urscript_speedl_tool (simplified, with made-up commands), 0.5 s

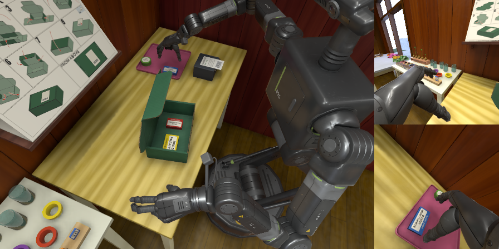R -62 758 976, -3 100 1, -98 -4 20, 93, tips 15 -8 124, 24 101 126, 7 101 126, -10 40 66, -21 39 60. L -75 650 215, -58 72 38, 78 35 52, 96, tips 15 12 123, 24 -106 124, 6 -106 126, -10 -40 66, -21 -39 59. Base. Camera 852, 3 81 58, 100 -4 0

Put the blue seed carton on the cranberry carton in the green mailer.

right: speedl(in_tool([0.008, -0.005, 0.055, 0.00, 0.00, 0.00]), a=5)
right: rq_move(8)
right: set_thumb([0.000, 0.000, 0.000])
right: set_index([0.000, 0.000, 0.000])
right: set_middle([0.000, 0.000, 0.000])
right: set_ring([0.000, 0.000, 0.000])
right: set_little([0.000, 0.000, 0.000])
left: speedl(in_tool([0.000, 0.000, 0.000, 0.00, 0.00, 0.00]), a=5)
left: rq_move(0)
left: set_thumb([0.000, 0.000, 0.000])
left: set_index([0.000, 0.000, 0.000])
left: set_middle([0.000, 0.000, 0.000])
left: set_ring([0.000, 0.000, 0.000])
left: set_little([0.000, 0.000, 0.000])
set_base([0.000, 0.000, 0.000])
